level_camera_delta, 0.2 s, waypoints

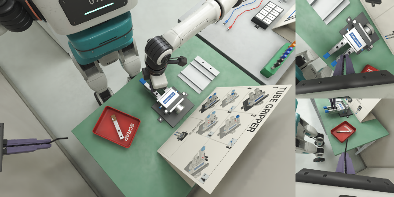R -328 561 39, 55 82 15, 25 0 -97, 4. L 39 628 279, 0 100 0, 25 0 -97, 8. Base. Camera 703, 2 94 34, 100 -3 0

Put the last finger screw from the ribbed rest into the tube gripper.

R500500500500500500496 L500505500500500500492 B500500500
